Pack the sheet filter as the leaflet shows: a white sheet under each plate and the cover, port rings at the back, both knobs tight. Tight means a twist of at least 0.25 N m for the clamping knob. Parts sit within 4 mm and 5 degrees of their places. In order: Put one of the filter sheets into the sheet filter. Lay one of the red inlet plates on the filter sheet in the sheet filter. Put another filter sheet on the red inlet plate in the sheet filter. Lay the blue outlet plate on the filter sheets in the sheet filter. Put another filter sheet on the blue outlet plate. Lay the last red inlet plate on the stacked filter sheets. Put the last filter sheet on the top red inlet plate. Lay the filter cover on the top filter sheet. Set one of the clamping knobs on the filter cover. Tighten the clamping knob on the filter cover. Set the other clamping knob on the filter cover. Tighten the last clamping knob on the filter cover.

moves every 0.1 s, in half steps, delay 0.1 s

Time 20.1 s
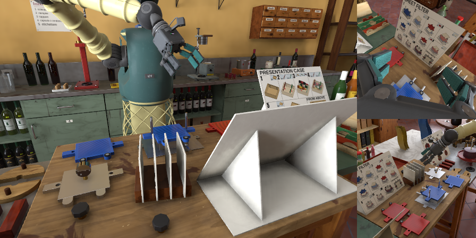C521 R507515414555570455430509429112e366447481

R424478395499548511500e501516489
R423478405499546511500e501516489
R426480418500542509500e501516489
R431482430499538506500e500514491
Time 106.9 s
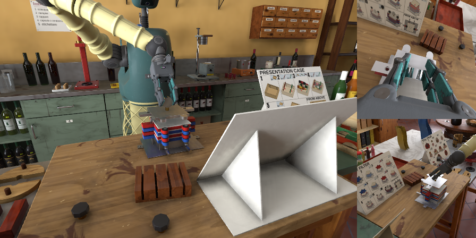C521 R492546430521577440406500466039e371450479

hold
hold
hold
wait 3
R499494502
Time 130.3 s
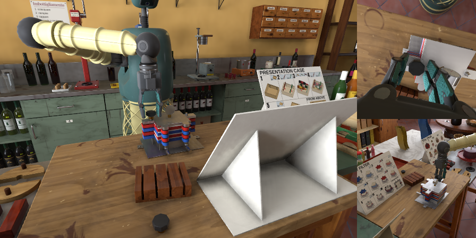C521 R475557428500600500594500535047e360489464

R500500500500420500500
R502500501500458500500
hold
hold
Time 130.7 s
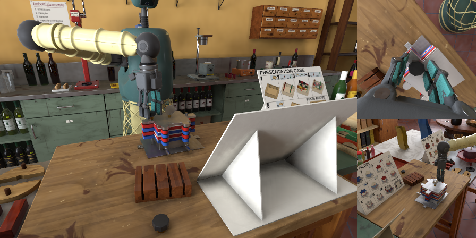C521 R474557428500600500567500574047e360492464

hold
R500500500500502500460
R498502499500508500460
R498502499500542500460
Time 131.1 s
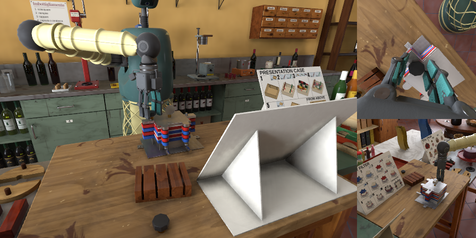C521 R474558428500600500568500573040e360492464

R498500499500580500490e499494502
R498500499497598501490
R498500499497602501490
R498500499500602500500
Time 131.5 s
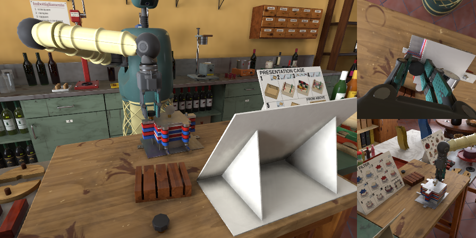C521 R475558428500600500597500523033e360490464

R498500499499602502500
R498500499499602502500e503484504
R498500499499602502500
R498500499499602502500
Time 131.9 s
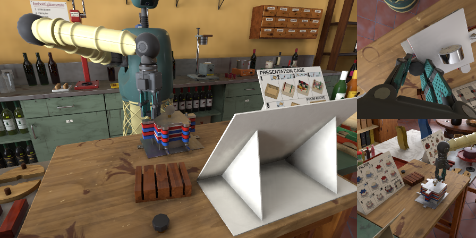C521 R475558428501600500586500449033e361486465

R498500499499604502500
R498500499498606504500
R498500499498606504500e509478505
R498500499499606502500
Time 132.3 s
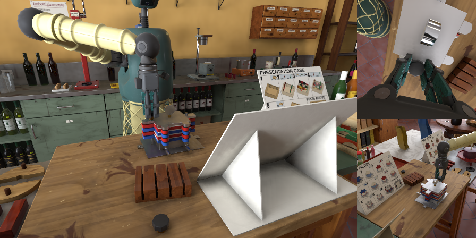C521 R475558428501600500525500403033e362482466

R498500499499606502500
R498500499498606504500
R498500499499606502500
R498500499499606502500
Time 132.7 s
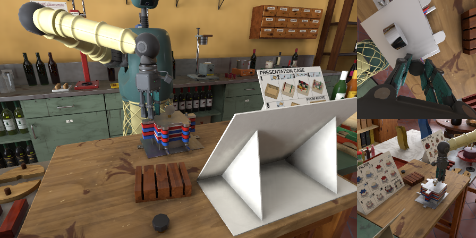C521 R475558428501600500449500414033e363477467

R498500499499606502500e512474507
R498500499501606503500
R498500499501606503500
R498498499499606502500
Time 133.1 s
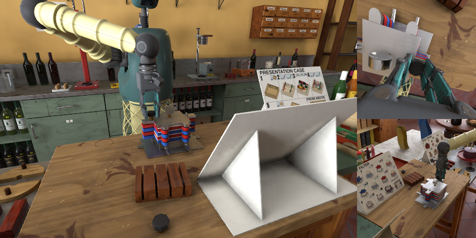C521 R475558428501600500403501477033e365471469

R496498498499606502500
R496498498501606503500e519468510
R496498498500606504500
R496498498501608503500
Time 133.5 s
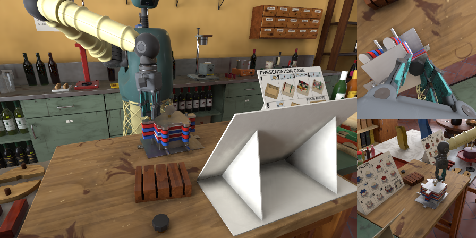C521 R475558428501600500415501553033e368464471

R496498498501608503500
R496498498500610504500e527462517
R496498498500590504500
R496498498501546503500
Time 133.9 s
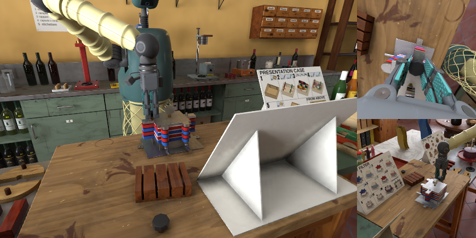C521 R475558428501600500479501598032e373456475

hold
R496498498501502503500
hold
hold
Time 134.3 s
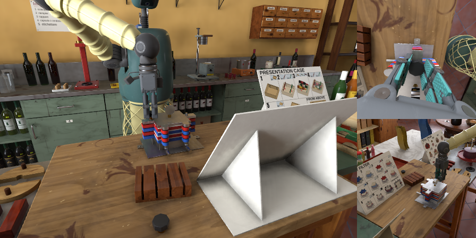C521 R475558428501600500491501600032e374454476

R496498498501492503514
R496498498501480503500
R496498498501444503500
R500500500501408503500
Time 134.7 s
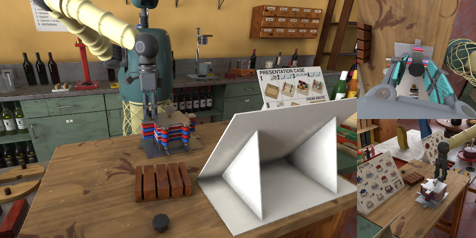C521 R474558427501600500479500598047e373454475

R502502501502394501500
R502500501500394500500
R499500502500394500500
R501498503501394498500
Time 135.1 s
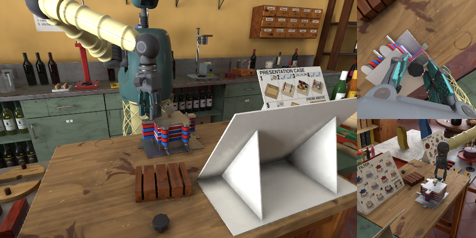C521 R474558427500600500416500554047e370462472

R502500501503396499500
R503500499502396501500
R500500500500396500500
R501500503501394498500e483536489
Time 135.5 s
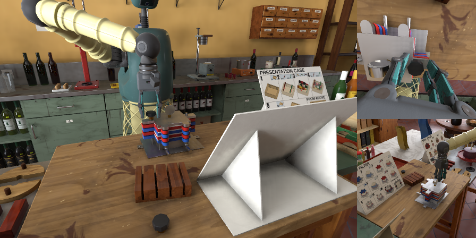C521 R475558427500600500402500478047e367469470

R499500502501394498500
R501502498500396500500
R503500499500396500500
R502498501502394501500
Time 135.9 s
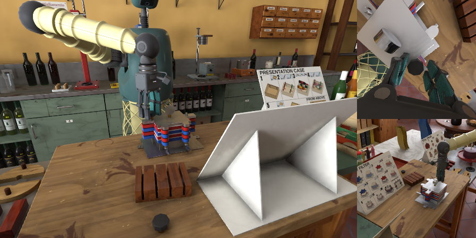C521 R474558427500600500447500415047e364475468

R499500502502394501500
R502500501501396498500
R502502501501396498500e490530493
R502500501500394500500
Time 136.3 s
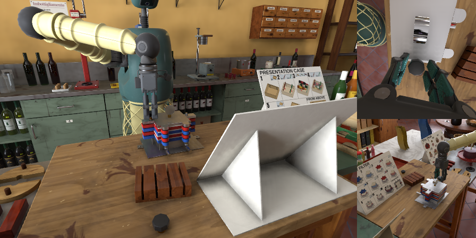C521 R474558427500600500524500403047e362480466

R502500501500396500500
R500500500500398500500
R500498500502398501500
R500500500502400501500
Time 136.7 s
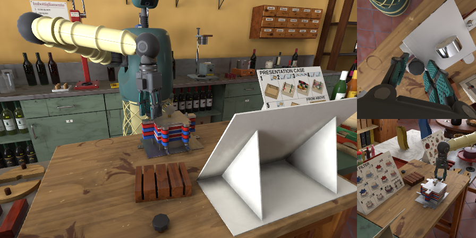C521 R474558428500600500586500448047e361485465

R502500501500400500500e496524495
R501500503500400500500
R499500502500400500500
R500500500502400501500
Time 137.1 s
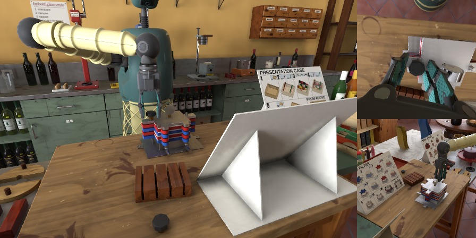C521 R474558428500600500598500522047e360490464

R502500501502400501500
R503500499500418500500
R500500500500458500500
hold
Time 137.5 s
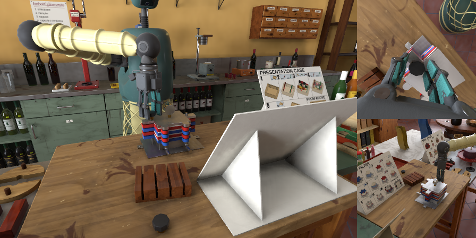C521 R474558427500600500565500576047e360492464

hold
R502500501500496500460
R502500501500498500460
R502500501500536500460e500500500
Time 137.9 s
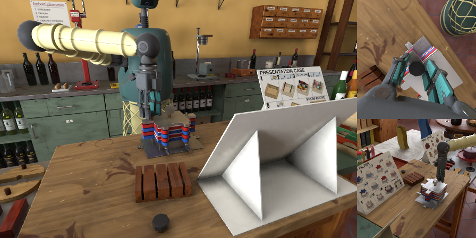C521 R474558428500600500562500578035e360492464

R501500498498578499490
R501500498498598499490
R501500498500602500490
R501500498499602502500e504488502
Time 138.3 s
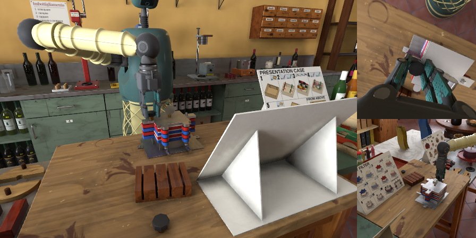C521 R474558428500600500595500532033e360491464

R501500498497600501500
R501500498497600501500
R501500498499602502500
R501500498499602502500
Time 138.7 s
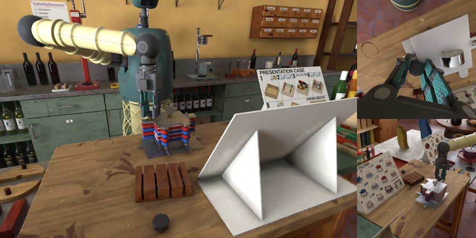C521 R475558428501600500591500458033e361488465

R500500500498602504500
R498500499498602504500e507480504
R498500499498604504500
R498500499499604502500
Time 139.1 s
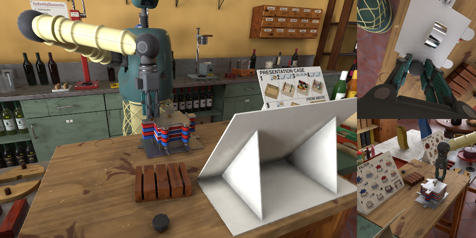C521 R475558428501600500536500407033e361483466

R498500499499606502500
R498500499499606502500
R498500499499606502500e511476506
R498500499501606503500
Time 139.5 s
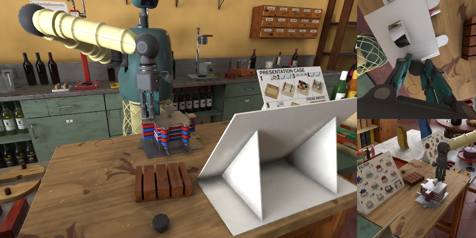C521 R475558428501600500459500409033e363478467

R498500499501604503500
R498500499501604503500
R498500499501606503500
R498500499501606503500e514472507
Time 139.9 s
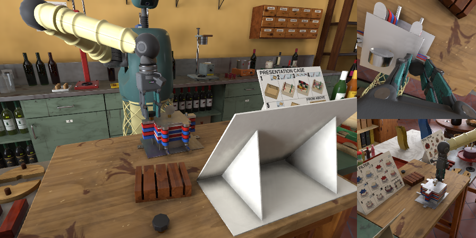C521 R475558428501600500406501465033e365472469

R498500499501606503500
R498500499501606503500
R498500499501606503500
R498500499501606503500
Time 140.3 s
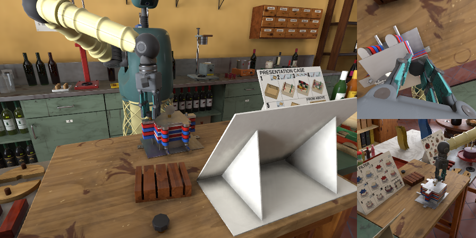C521 R475558428501600500410501543033e367466471

R498498499501606503500e523466512
R498498499501606503500
R498498499501592503500
R498498499501552503500
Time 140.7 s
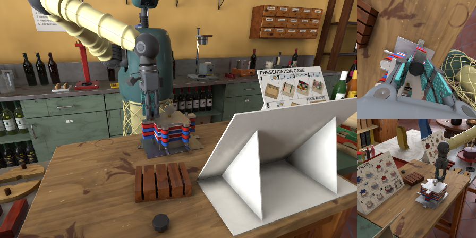C521 R475558428501600499467501594033e371458474

hold
R498498499501502503500
hold
hold
R498498499501492503513
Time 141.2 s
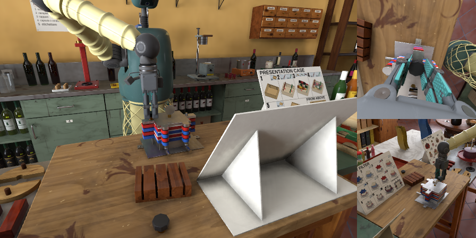C521 R475558428501600499481501598033e373455475

R498498499501480503500
R500500500502448501500
R502500501502414501500
R500500500502400501500
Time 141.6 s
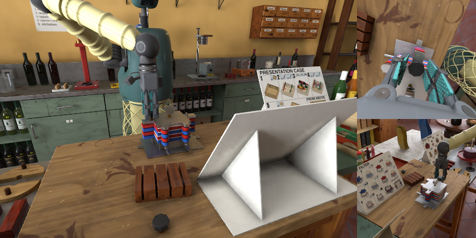C521 R475558428501600500463500593046e372457474

R502500501500398500500
R502500501500398500500e481540485
R500500500500398500500
R500500500503398499500
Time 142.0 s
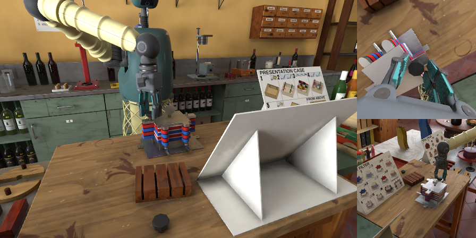C521 R475558428500600500409500541046e368465471

R502500501503398499500
R502500501500398500500
R502500501500398500500
R501500503500398500500
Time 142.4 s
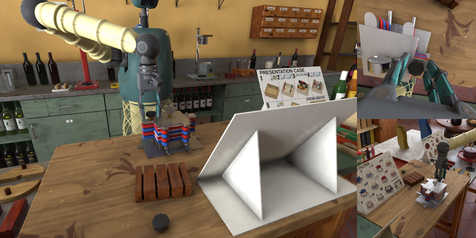C521 R475558427500600500406500466046e365472469

R500500500501396498500
R500500500503396499500
R500500500502398501500
R502500501500398500500e492526494
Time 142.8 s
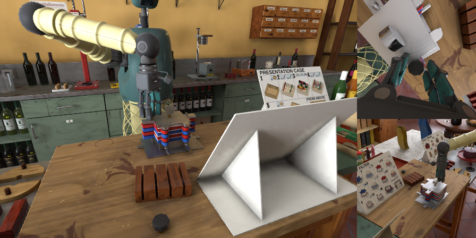C521 R474558428500600500458500409046e363477467

R502500501500398500500
R500500500500398500500
R502500501503398499500
R501500503503398499500
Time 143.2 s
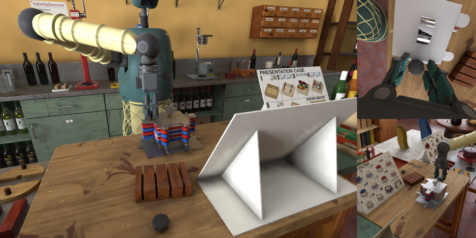C521 R474558427500600499533500406046e362482466

R500500500500398500500e494526495
R500500500500398500500
R502502501500398500500
R502498501500398500500
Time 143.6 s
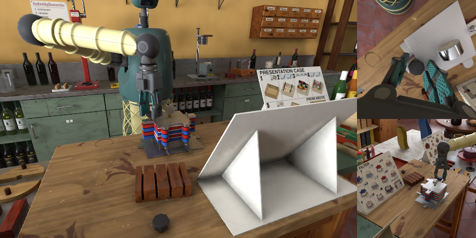C521 R474558428500600500590500456046e361487465

R500500500502406501500
R500500500502442501500
R502500501500478500500
hold
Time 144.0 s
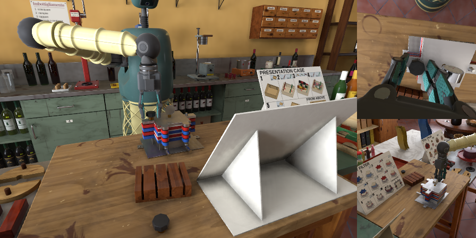C521 R474558427500600500598500517046e361490464

hold
R499500502500498500460
R497502501500500500460
R497502501500538500460
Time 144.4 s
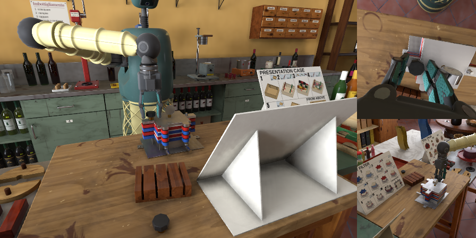C521 R474558428500600500598500520045e361490464

R500500500500580500466e499492502
R500500500500600500500
R500500500499604502500
R498500499499606502500
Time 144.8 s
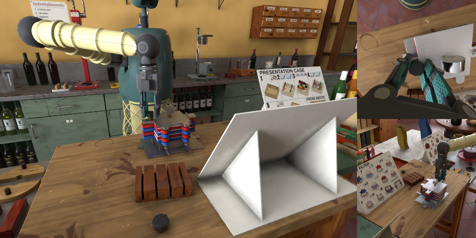C521 R475558428500600500596500473033e361488464

R498500499499604502500e503484504
R497500501499604502500
R497500501499604502500
R497500501499604502500
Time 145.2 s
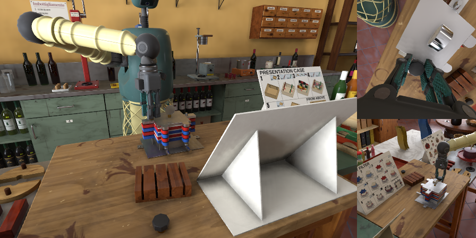C521 R475558428501600500548500412033e361484465

R497500501498604504500
R497500501498604504500e509478505
R497500501498604504500
R497500501499604502500
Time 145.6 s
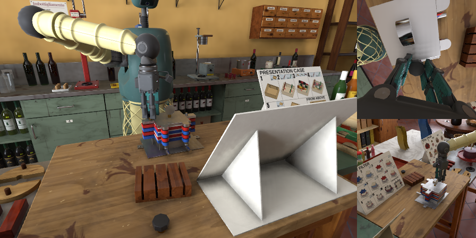C521 R475558428501600500472500404033e362479467

R497500501498604504500
R497500501498604504500
R497500501498604504500
R497500501500604504500
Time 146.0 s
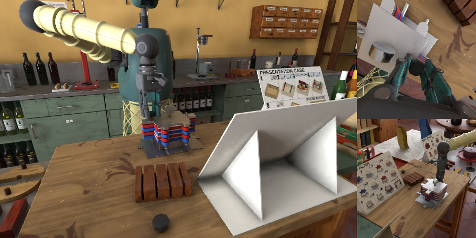C521 R475558428501600500412501452033e364473468

R497498501500604504500e513472509
R497498501500604504500
R496498500500602504500
R497498501500604504500
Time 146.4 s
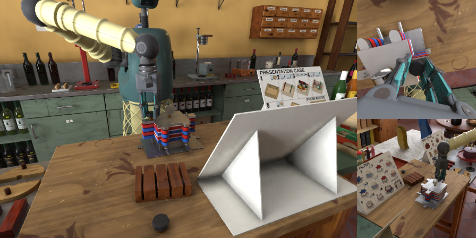C521 R475558428501600500404501528033e366468470

R497498501500606504500
R496498500501608503500
R496498500501608503500
R496498500501602503500e527464514
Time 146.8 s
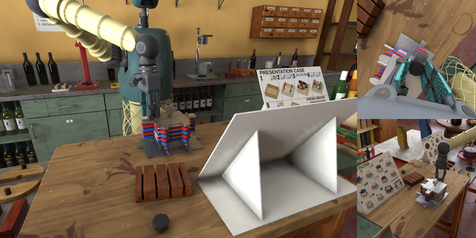C521 R475558428502600499453501588033e370459473

R496498500501564503500
R496498500501522503500
hold
hold
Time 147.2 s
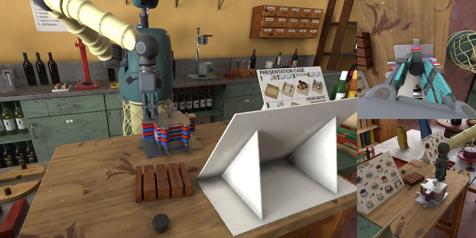C521 R475558428501600499500501600033e373454475

R496498500503494504513
R496498500503480504500
R497498501501446503500
R502500501500412500500
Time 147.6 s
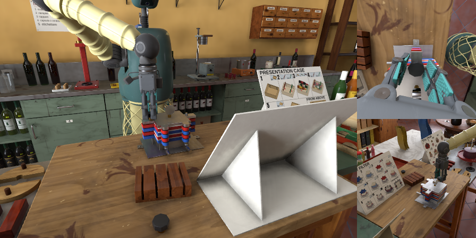C521 R474558428500600500493500600046e373455475

R503500499502396501500
R502500501502394501500
R502500501500394500500
R502500501501396498500e478540486
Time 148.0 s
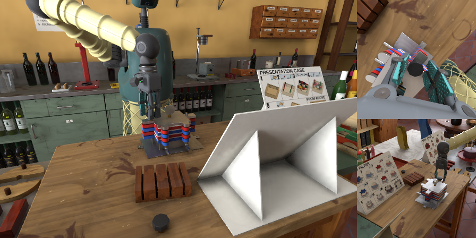C521 R474558428500600500429500570046e370462472

R500500500503396499500
R500502500502394501500
R502500501500394500500
R501500503501396498500
